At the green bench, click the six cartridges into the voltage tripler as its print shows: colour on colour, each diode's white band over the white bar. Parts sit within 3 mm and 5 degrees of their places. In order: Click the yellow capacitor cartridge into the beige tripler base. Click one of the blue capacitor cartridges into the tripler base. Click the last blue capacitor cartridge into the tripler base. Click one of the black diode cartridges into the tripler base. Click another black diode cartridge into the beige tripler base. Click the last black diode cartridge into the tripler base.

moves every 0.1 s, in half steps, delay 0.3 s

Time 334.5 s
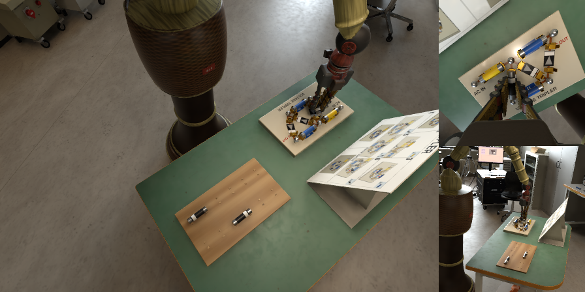C561 R585673392500600500401500489016e532518421

hold
R496498504
R496502504
R496504504
R498506502
R498510500
R498514500
R496516500
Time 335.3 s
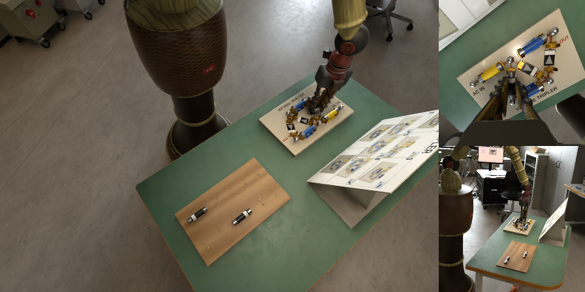C561 R585675393500600500401500489016e532519421

R496520502
R496520502
hold
R496504502
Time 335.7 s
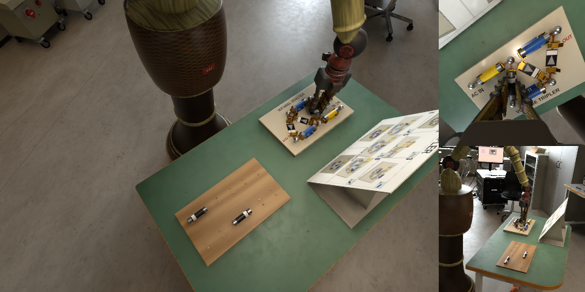C561 R585677392500600499401500489016e533521421

R496500502
R496498502
hold
hold
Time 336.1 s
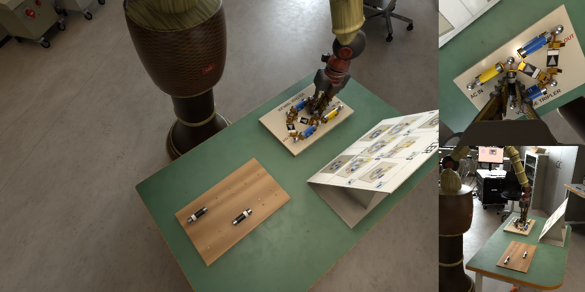C561 R585678392500600499401500489016e534522421

R496496502
hold
hold
hold
R496496502500500500510
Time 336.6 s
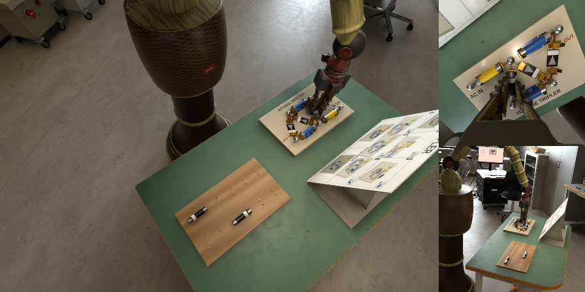C561 R585678392500600499401500489016e534521421

R496496502500500500509
hold
hold
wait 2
R498490500500500500508
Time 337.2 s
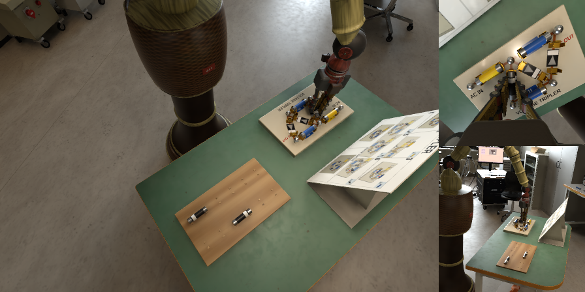C561 R585678392500600499401500489017e534521421

R498476500
R491460491500502500500
R473446467500510500500
R454446439500518500500
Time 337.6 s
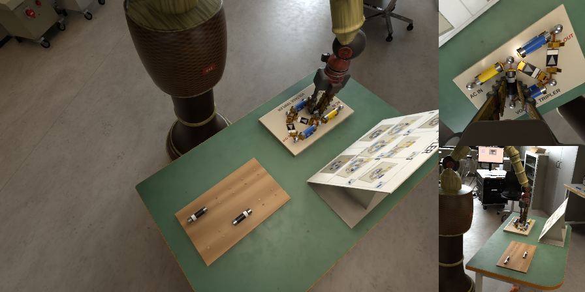C561 R585678393500600500401500489026e533521421

R433460413502526500500
R422476399502530500500
R419488393500532500500
R419492393498530500500
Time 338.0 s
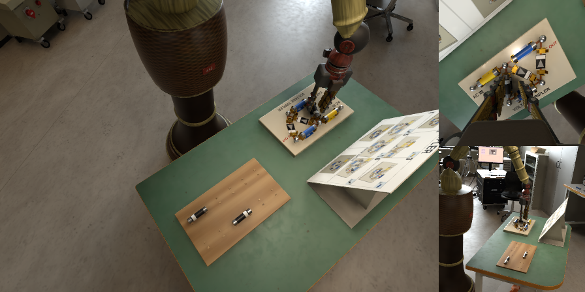C561 R580669386500600499400500495034e528514419

R418496395498530502500
R418496395500530502500
R417498393500532502500
R417498391498532500500
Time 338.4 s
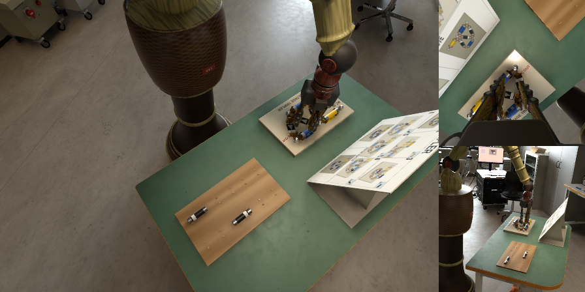C561 R565666365501600500401500517034e518512407

R417498391498530500500
R419498393498530500500
R419500393498532502500
R419500393498532502500
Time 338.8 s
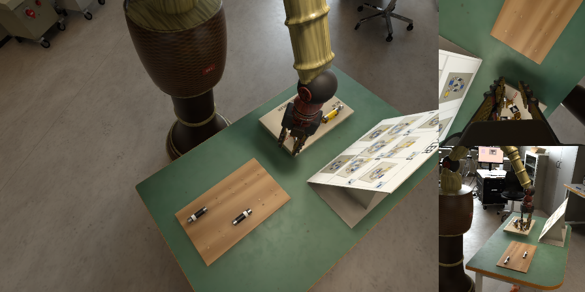C561 R548666343500600501408500538034e508515395

R419502393500530502500
R420506395498530500500
R426512402498528500500
R434520415498526502500
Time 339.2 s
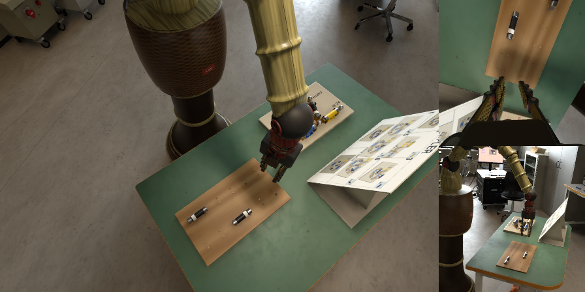C561 R534666323500600501417500555034e497520383

R447532432498522502500
R463536452498518502500
R481536474498512500500
R493526489496508500500
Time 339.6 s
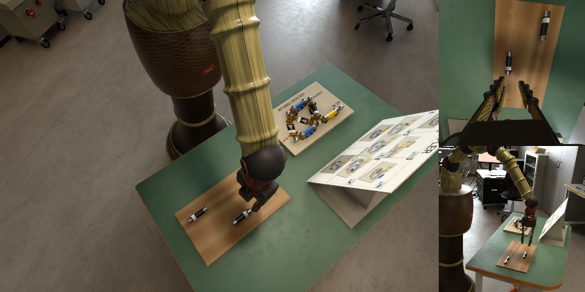C561 R517669300501600501431499573034e489530373

R498514502
R500502502498502502500
hold
hold
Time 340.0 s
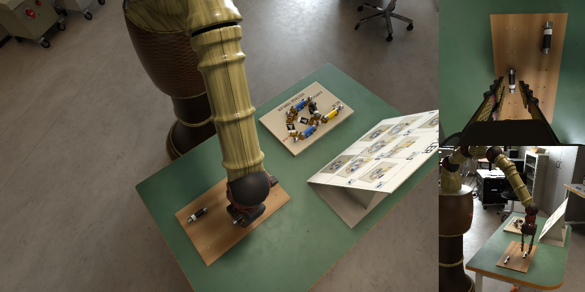C561 R511677292501600501439499579034e486539368

R502498504
hold
hold
hold
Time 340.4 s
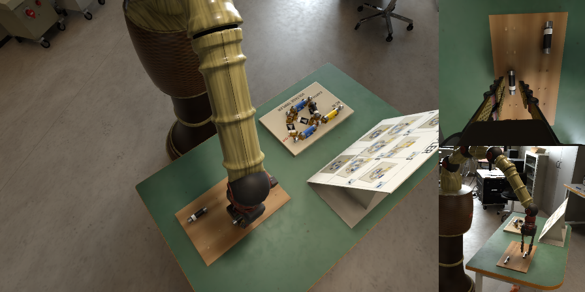C561 R511677292500600500440500580034e486539367

R501496506
R503496506
hold
hold
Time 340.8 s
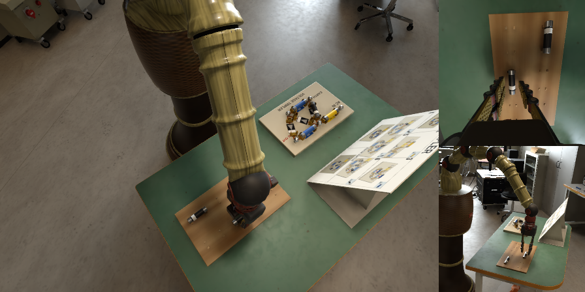C561 R511678292500600500440500580034e486539368

hold
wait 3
R500504504
R498512502
R498520502
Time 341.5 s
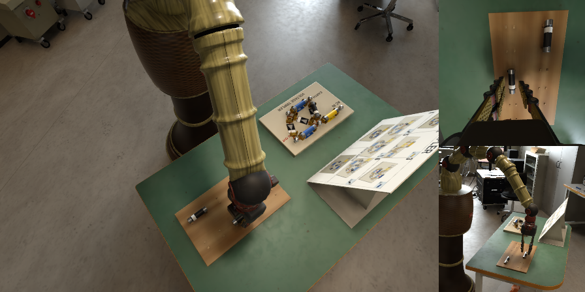C561 R512678292500600500440500580034e486539368

R498522502500502500466
R500518504
R500510504
R502502504
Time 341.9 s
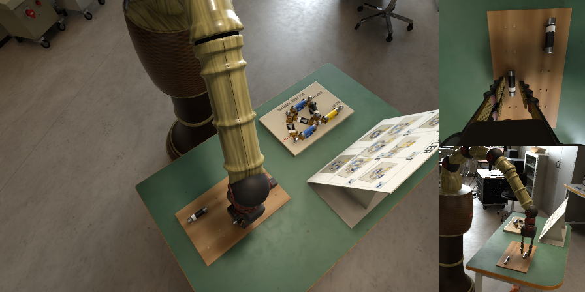C561 R511681292500600501440499580034e486541367

hold
hold
R500496502
hold
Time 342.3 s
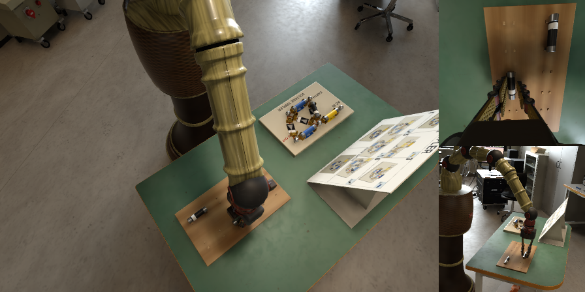C561 R511684292500600501440499580019e487544366

hold
hold
R500480502
R501462506498496500500
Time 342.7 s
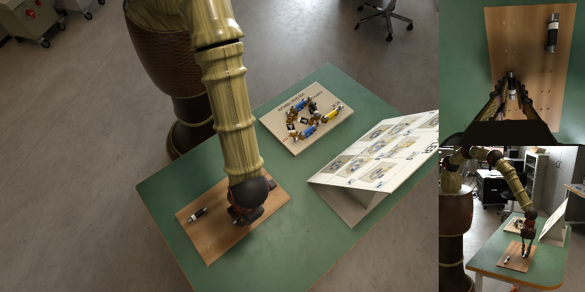C561 R511684292500600501440499580017e487544366

R510432517498480500500
R522418538500462500500
R542418563500448500500
R557440590502440500500
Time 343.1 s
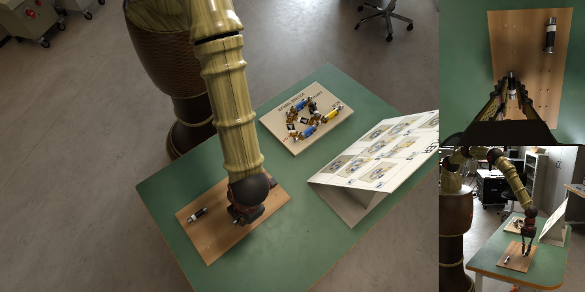C561 R512680293500600500439500579016e486541367

R570462606502436502500
R575476610502434502500
R575488612502434500500
R573494612502434500500
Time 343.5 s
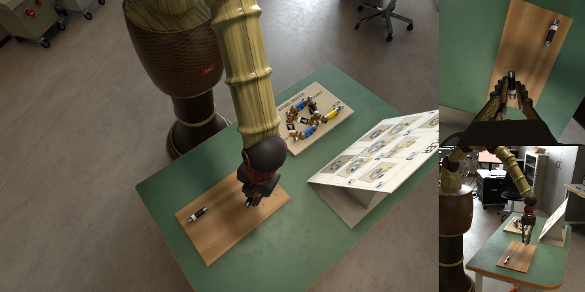C561 R521666306500600499414501551016e490525376

R573496612502434500500
R573498612502434500500
R573496612502434498500
R573498612502434498500
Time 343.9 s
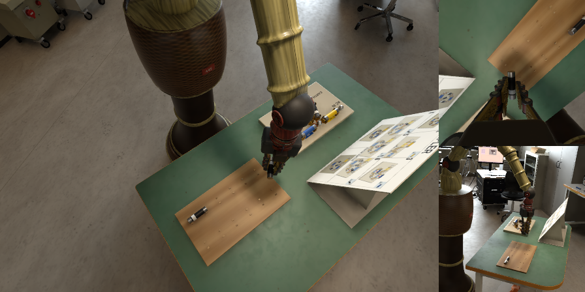C561 R536664329499600499400499507016e499516387

R571498610502434498500
R571500608502434500500
R568500605502436500500
R566502599500440498500
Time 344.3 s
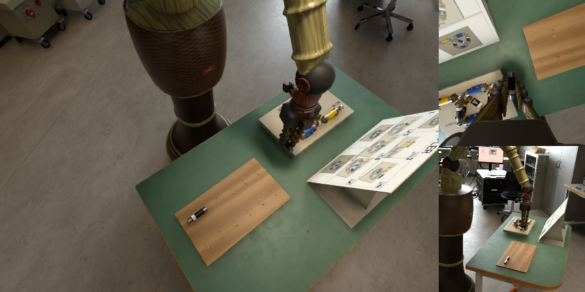C561 R549664349500600499406499466016e508511399

R557510590502446498500
R550514580502452498500
R538522558502460498500
R524528539502470498500
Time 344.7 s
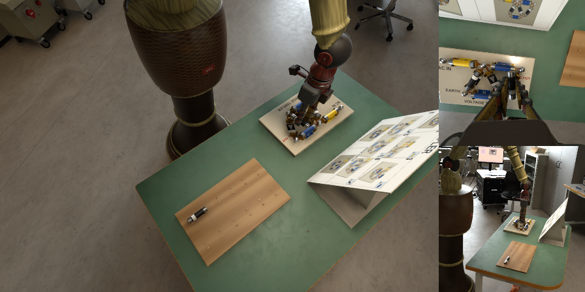C561 R565665373500600499434499425016e517510411

R510530519502478498500
R501522506500486498500
R496512502500492500500
hold
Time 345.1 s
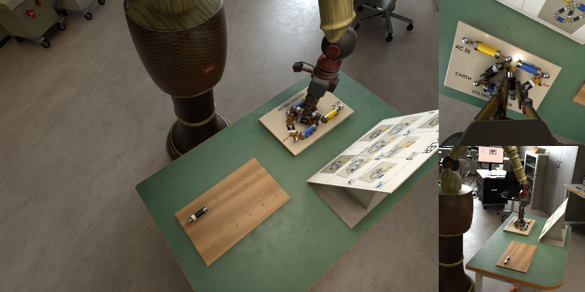C561 R573670384500600500455500411016e524513416

R498498500
hold
hold
hold
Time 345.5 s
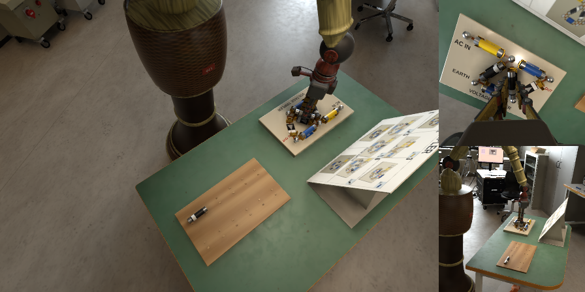C561 R573673384500600500460500408016e526515416

hold
hold
R496496500
R494496497
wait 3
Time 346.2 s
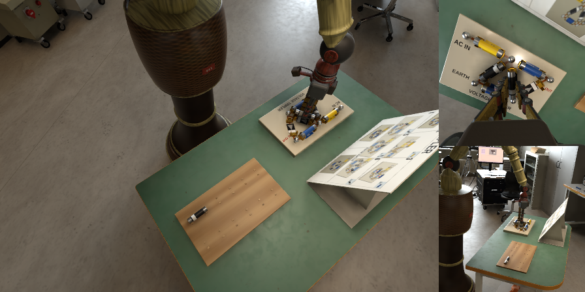C561 R573674384500600500460500408016e526516416

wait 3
R498498500
R500502498
R500506498
R500508500
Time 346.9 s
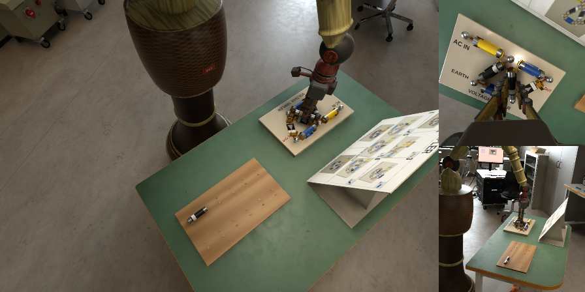C561 R572674384500600500460500408016e526516416

R498510502
R496514502
R496518502
R496522502
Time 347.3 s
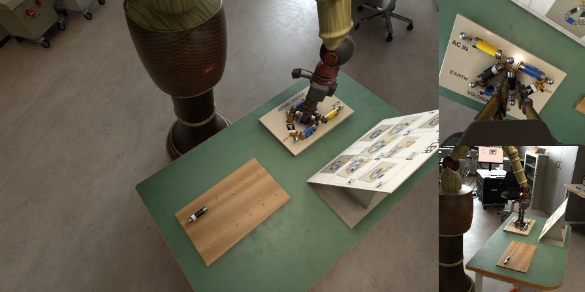C561 R573675383500600500460500408016e526517415

R496520502
R496512502500500500500
R496506502
R496500502
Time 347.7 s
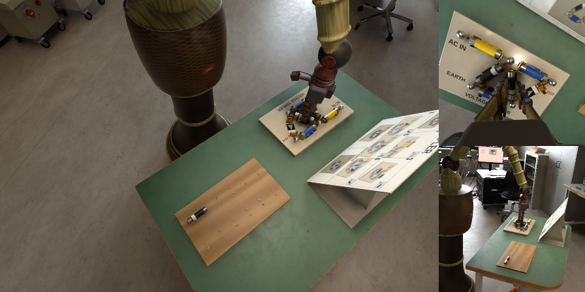C561 R573678383500600500460500408016e527520414

hold
hold
R496496502
hold
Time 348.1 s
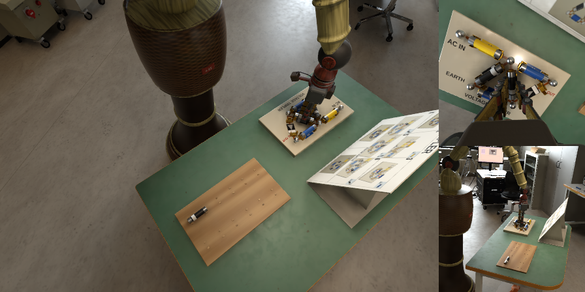C561 R573678383500600500460500408016e528520414

hold
hold
R496496502500500500510
R496496502500500500509
